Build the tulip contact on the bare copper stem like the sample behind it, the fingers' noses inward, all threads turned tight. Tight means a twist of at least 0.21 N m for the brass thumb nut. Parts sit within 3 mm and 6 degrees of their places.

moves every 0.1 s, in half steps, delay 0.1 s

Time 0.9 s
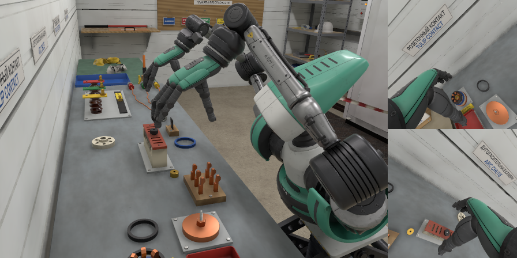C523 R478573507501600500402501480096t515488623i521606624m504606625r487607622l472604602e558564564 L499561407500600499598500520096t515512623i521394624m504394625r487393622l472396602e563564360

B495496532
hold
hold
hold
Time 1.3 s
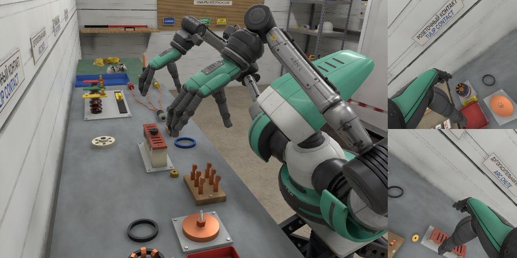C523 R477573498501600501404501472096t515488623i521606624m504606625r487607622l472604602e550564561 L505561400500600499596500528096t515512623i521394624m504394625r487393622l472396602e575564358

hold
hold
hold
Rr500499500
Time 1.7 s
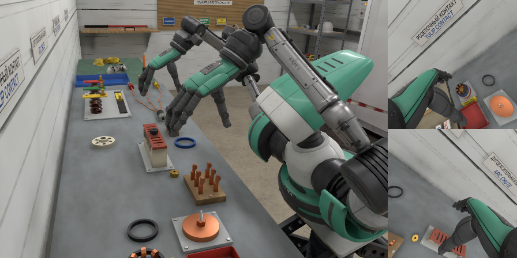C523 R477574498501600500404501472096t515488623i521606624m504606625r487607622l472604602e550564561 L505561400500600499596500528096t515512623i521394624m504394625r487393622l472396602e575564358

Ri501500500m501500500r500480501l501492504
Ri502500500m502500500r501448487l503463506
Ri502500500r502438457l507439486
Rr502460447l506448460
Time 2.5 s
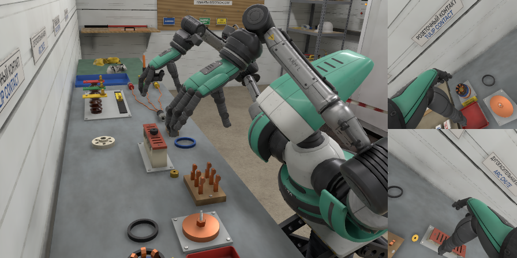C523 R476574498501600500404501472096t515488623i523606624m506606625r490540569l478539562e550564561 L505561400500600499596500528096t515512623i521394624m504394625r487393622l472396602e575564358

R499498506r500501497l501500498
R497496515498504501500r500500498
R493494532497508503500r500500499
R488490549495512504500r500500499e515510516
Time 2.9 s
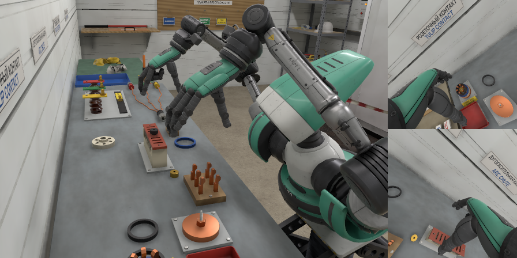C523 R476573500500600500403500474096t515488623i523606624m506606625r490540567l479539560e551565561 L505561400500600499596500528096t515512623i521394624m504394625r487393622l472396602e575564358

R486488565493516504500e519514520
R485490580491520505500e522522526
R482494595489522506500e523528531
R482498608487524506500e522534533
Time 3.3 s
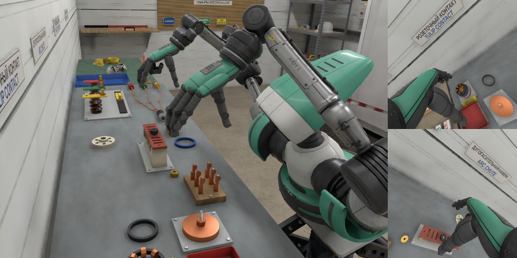C523 R473571515497600494401496487096t515488623i523606624m506606625r490540566l479539560e554568566 L505561400500600499596500528096t515512623i521394624m504394625r487393622l472396602e575564358

R484506616485526504500e521542535
R485516621486526501500e519548533
R485528621484526500500e514552533
R483542618483526498500e510558531
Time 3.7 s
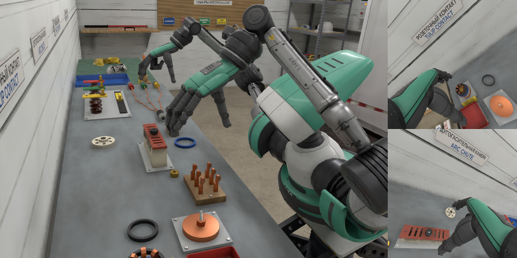C523 R469574540492598483400493506096t515488623i523606624m506606625r490540566l479539560e559578573 L505561400500600499596500528096t515512623i521394624m504394625r487393622l472396602e575565358

R481556609482524497500e502564527
R476568597482520494500e494568521
R471578581484516493500e487564516
R466584559485514491500e478564511
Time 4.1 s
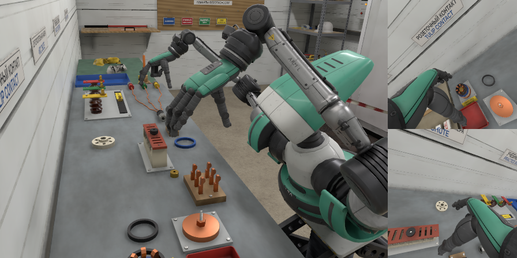C523 R464586562491595470403498523096t515488623i523606624m506606625r490540566l479539560e559592579 L505561400500600499596500528096t515512623i521394624m504394625r487393622l472396602e575565358

R461584537490510490500e464560504
R454584517494506489500e456556497
R448578496497502490500
R445568478500498490500e442540483
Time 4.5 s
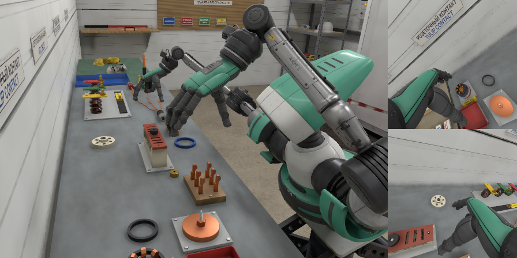C523 R455604568495593463405507529096t515488623i523606624m506606625r490540566l479539560e552605580 L505561400500600499596500528096t515512623i521394624m504394625r487393622l472396602e575564358

R444554463502496490500e440532477
R445538452506496492500e443512474
R448524447512494495500e446500472
R452510444516494497500e449494469
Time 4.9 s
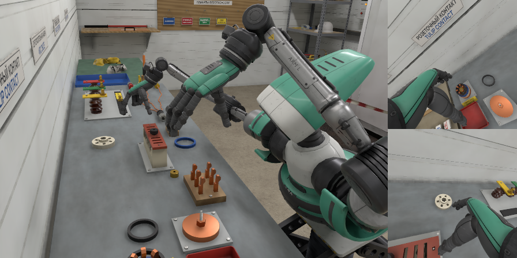C523 R443615560503594466404513526096t515488623i523606624m506606625r490540566l479539560e539611575 L505561400500600499596500528096t515512623i521394624m504394625r487393622l472396602e575564358

R454498444517494499500e452486467
R461486449518496500500e458478467
R468480454520496502500e465474469
R471474459521498504500e467472470
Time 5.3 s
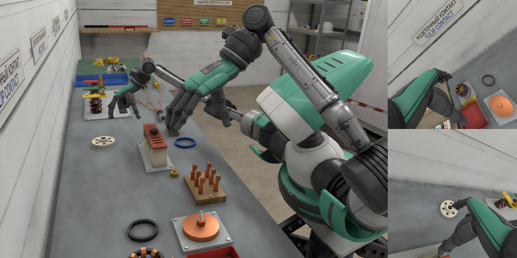C523 R434615549505598479403510524096t515488623i523606624m506606625r490540566l479539560e528608568 L505561400500600499596500528096t515512623i521394624m504394625r487393622l472396602e575564358

R476470465519498505500e476476473
R480470472517498504500e481474477
R485472479517500504500e488474482
R489472483514500504500e489478483
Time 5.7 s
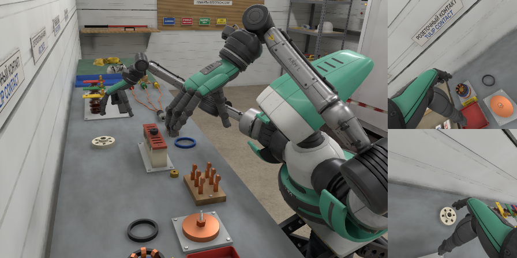C523 R429609543503600493403504523096t515488623i523606624m506606625r490540566l479539560e523602562 L505561400500600499596500528096t515512623i521394624m504394625r487393622l472396602e575564358

R493478488511500504500e493486488
R496486493e495490494
R499490496504500502500
hold
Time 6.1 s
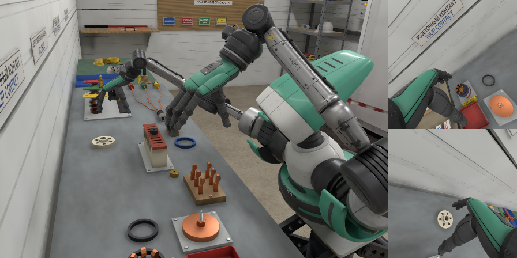C523 R427605541501600499403501523096t515488623i523606624m506606625r490540566l479539560e521598559 L505561400500600499596500528096t515512623i521394624m504394625r487393622l472396602e575564358

R500498500500500500500
hold
hold
R495512507500502500500t500504501i500493501m500496500 L509500482500502500500
R486526514500504500500t500509501i500488501m500491500 L518500462500504500500
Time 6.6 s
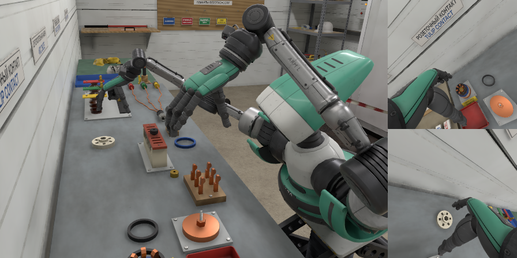C523 R427604541500600500403500523096t515488623i523606624m506606625r490540566l479539560e520598559 L505561400500600499596500528096t515512623i521394624m504394625r487393622l472396602e575564358

R480536519500506500500t500511501i500486501m500488500 L527500442500506500500
R475540520500508500500t500513500i501488500m500488500 L534498428500508500500
R471548524500510500500t500512500i501489500m500488500 L540498416500510500500e544530456
R467556529500510503500t500512500i500491500m500488500 L541498412500510500500e550530459
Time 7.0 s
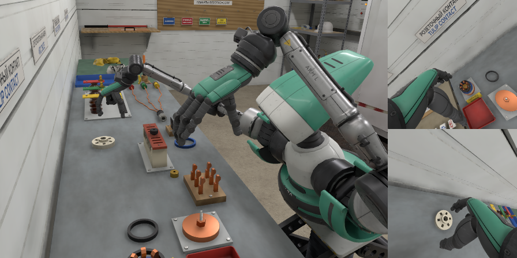C523 R423612544501600500404501528077t515500624i523589626m506594625r490540566l479539560e520600559 L510561389500600499597500523096t515512623i521394624m504394625r487393622l472396602e580569351

R467558529500510503500t500506500i500496500m500495500 L543498410500510500500
R469556528500512500500t500505500i500497500m500495500 L541500412500510500500
R472546526500510500500t500502500m500499500 L538500417500510500500
R477540522501508502500t500509499i499495499m500495499r500500498l500501498 L534498425500508500500
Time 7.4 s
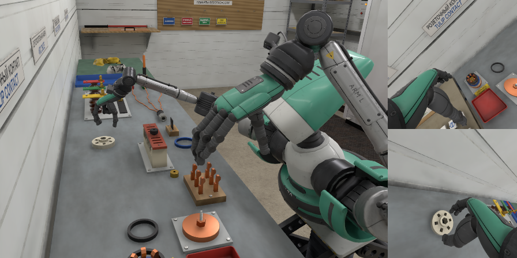C523 R416624551500600500406500535057t515511624i524581626m506584625r490540566l479539560e518604557 L519561370500600500599500516096t515512623i521394624m504394625r487393622l472396602e590576343

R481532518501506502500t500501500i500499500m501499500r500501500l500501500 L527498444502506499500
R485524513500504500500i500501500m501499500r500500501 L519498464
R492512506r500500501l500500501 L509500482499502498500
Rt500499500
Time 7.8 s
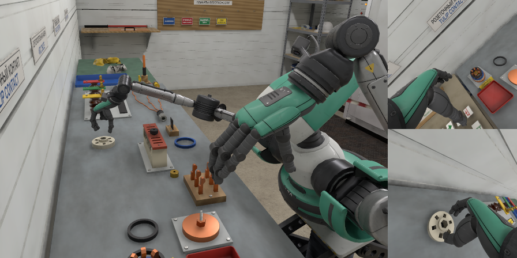C523 R411631554500600500408500540051t515514624i524579625m507581625r490541566l479540560e515605554 L525561357500600501599500511096t515512623i521394624m504394625r487393622l472396602e594581339

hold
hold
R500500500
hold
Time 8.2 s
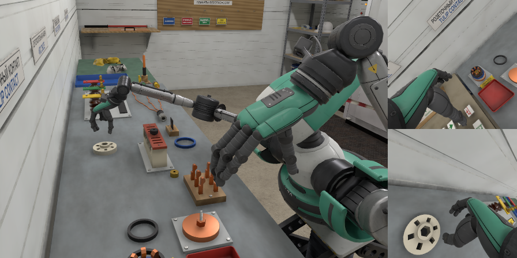C523 R411632555500600500408500540052t515513624i524580625m507581625r490540566l479539560e515606554 L525561356500600500599500510096t515512623i521394624m504394625r487393622l472396602e594581339

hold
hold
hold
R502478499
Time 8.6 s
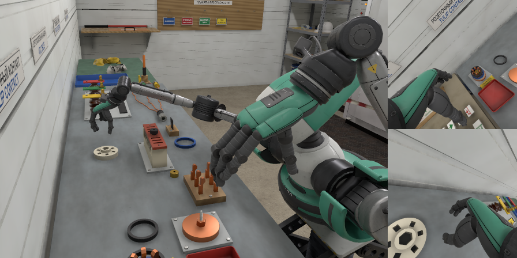C523 R411632555500600500408500540052t515513624i524580625m507581625r490540566l479539560e515606554 L525561356500600500599500510096t515512623i521394624m504394625r487393622l472396602e594581339

R504462492500494500500
R514472460500466500500e513494513
R526496427501438502500e524506532
R530514416501426502500
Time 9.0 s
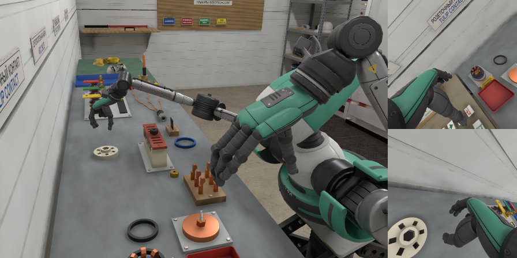C523 R412627551500600500405500530052t515513624i524580625m507581625r490540566l479539560e516604555 L525561356500600500599500510096t515512623i521394624m504394625r487393622l472396602e594581339

R529524419500428500500
R522520435500442500500
R514514455498460501500
R509506477497480500500
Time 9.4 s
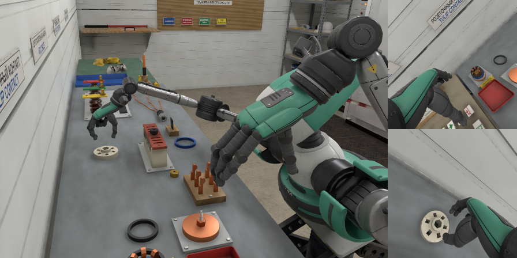C523 R418631534500600501402500480052t515513624i524580625m507581625r490540566l479539560e519608559 L525562356500600500599500510096t515512623i521394624m504394625r487393622l472396602e594581339

hold
hold
hold
R498520501
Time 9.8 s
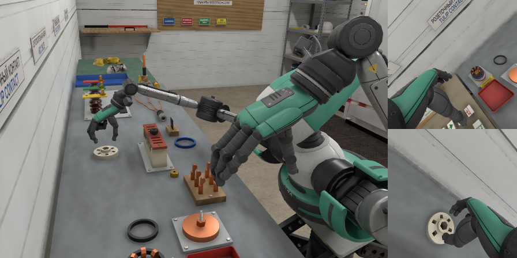C523 R419632531500600500404500472052t515513624i524580625m507581625r490540566l479539560e519608560 L525561356500600500599500510096t515512623i521394624m504394625r487393622l472396602e594581339

R498538501
R498542501
R500534500t500503500i500497500m500497500
R500520500t500509500i500492500m500492500
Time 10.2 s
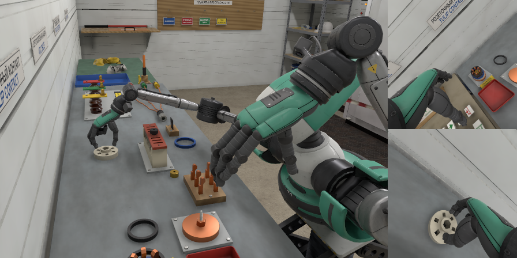C523 R418638532500600500404500472052t515513624i524580625m507581625r490540566l479539560e520610561 L525561356500600500599500510096t515512623i521394624m504394625r487393622l472396602e594581339

R500508500t500512500i500488500m500488500
Rt500501500i500499500m500498500
R500500500t500504499i500500499m499500499r500500499l500500499
R500502500t501510498i499497499m499499499r500500497l500500497
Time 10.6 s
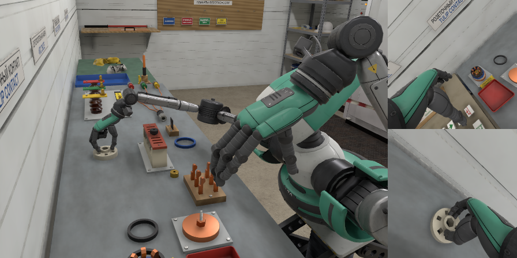C523 R418641532500600500404500472036t515521624i524572626m507571625r490540566l479539560e521611561 L525561356500600500599500510096t515512623i521394624m504394625r487393622l472396602e594581339

Rt501517496i499491498m500492498l501500497
Rt501512498i499492499m500493499r500500497
Rt501511498i499491499r500500497l501501498
Rr500500497l500500498
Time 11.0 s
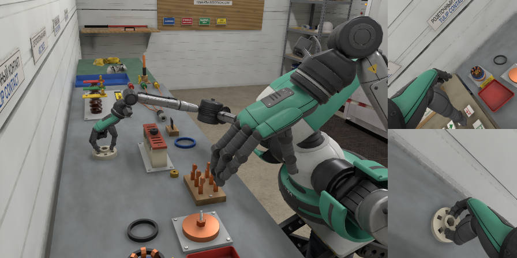C523 R418641532500600500404500472032t515524624i524572625m506570625r490540563l479540557e521612561 L525561356500600500599500510096t515512623i521394624m504394625r487393622l472396602e594581339

Rt501512498r500500497l500500498
Rt501513497i499493498r500500497l500500498
R501490502
R501480502r500501497l500501498
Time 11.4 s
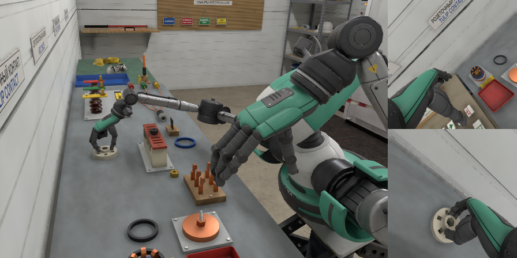C523 R418641532500600500404500472032t515524624i523571625m506570625r490540559l479540554e521612561 L525561356500600500599500510096t515512623i521394624m504394625r487393622l472396602e594581339

R502474499t501515496i499490498m500493498l500501498
R502476499t501516496
R502484499t501517496m500492498r499501499l500501499
R500492500t502519495i499489498l500501499
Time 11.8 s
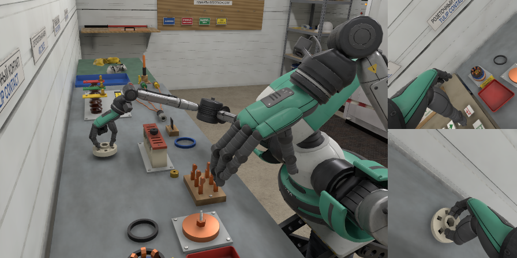C523 R418637532500600500404500472031t515524624i524571625m506570625r490541557l478541552e520610560 L525561356500600500599500510096t515512623i521394624m504394625r487393622l472396602e594581339

Rt502520495m500491497r500502499
hold
L502498499
R503488500e502492499 L504490499e500494500
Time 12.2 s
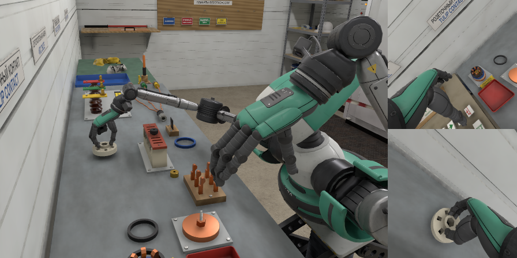C523 R418636532500600500404500472031t515525624i524570625m506570625r490543556l478542551e520610560 L525561356500600500599500510096t515512623i521394624m504394625r487393622l472396602e594581339

R503474500e502486496 L507476502500500503500e494488499
R503458500501500502500e502476490 L508464504e493478501
R504452502e503470487 L507458502e490468503
R503446500498500501500e502464483 L504448502e488460507
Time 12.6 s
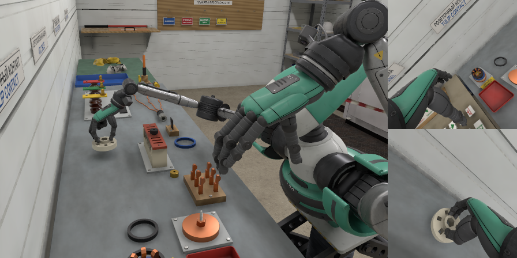C523 R419630532499600500404499472031t515525624i524570625m506570625r490543556l478542551e520607559 L526555357499600500599501511096t515512623i521394624m504394625r487393622l472396602e593578340

R503448500e502460483 L503448500e491456508
R500452500e502456483 L500452500e498456507
R500458500e502458483 L500458500e499460506
R502458499e503458485 L500460500e499462506
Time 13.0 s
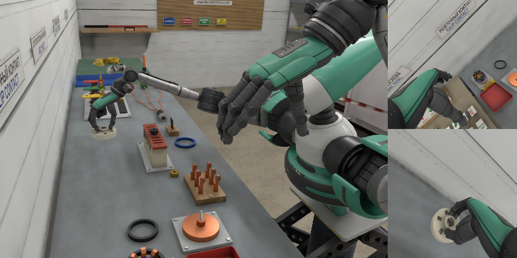C523 R419618532499600499404499472031t515525624i524570625m506570625r490543556l478542551e520598556 L527544357499600500599501511096t515512623i521394624m504394625r487393622l472396602e592568341

R500460500e504456486 L500462500e504462505
R500464500e503458485 L502466499e505466503
R500462500e503460482 L499464498e502464506
R500460500e503456482 L499460498e501462507
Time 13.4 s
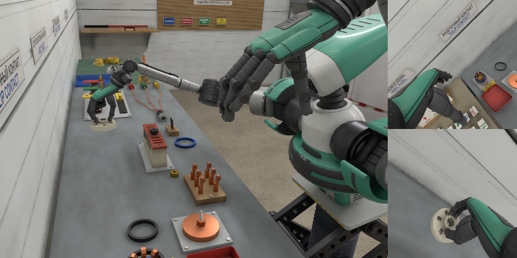C523 R419610532499600499404499472031t515525624i524570625m506570625r490543556l478542551e521589552 L527536357499600500599501511096t515512623i521394624m504394625r487393622l472396602e592560343

R502460499t503520494i498489497e503454482 L500460500e501462507
R502460499e504452479 L500460500e501460507
R500458500e502450477 L499460498e501460507
R500460500e501448476 L497460500e499460508
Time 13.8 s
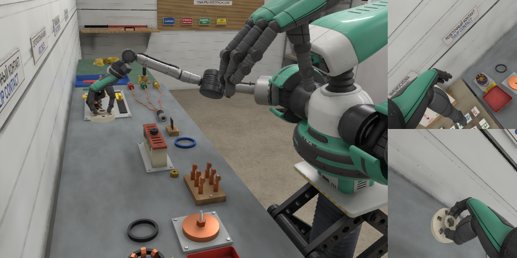C523 R419601532499600499404499472031t515525624i524570625m506570625r490543556l478542551e522579548 L527527357499600500599501511096t515512623i521394624m504394625r487393622l472396602e592551344

R500460500502500499500e501448476 L497460500e496460508
R500464500e501452476 L497462500e495464509
R499470498e501456476 L497468500e496468508
R499478498e502460477 L497478500500500497500e503472503
